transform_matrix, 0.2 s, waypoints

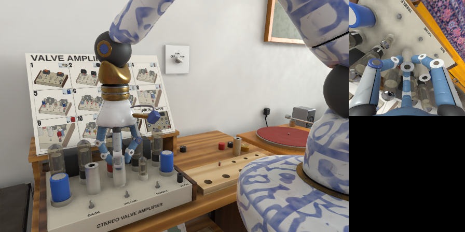R 393 332 919, 0 0 -100, -22 97 0, 21, tips 0 -17 145, 16 10 145, -18 10 145. Base. Camera -84 456 1151, 84 -48 -25, -49 -87 1
matrix: -0.975 -0.223 0.005 0.393 -0.223 0.975 0.004 0.332 -0.006 0.003 -1.000 0.919; gripper: 0.021; thumb: 0.000 -0.017 0.145; index: 0.016 0.010 0.145; middle: -0.018 0.010 0.145
base: 0.000 0.000 0.000

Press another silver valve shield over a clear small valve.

matrix: -0.975 -0.224 0.006 0.393 -0.224 0.975 0.002 0.333 -0.007 0.001 -1.000 0.907; gripper: 0.020; thumb: 0.000 0.010 0.128; index: -0.020 -0.011 0.115; middle: 0.020 -0.011 0.115
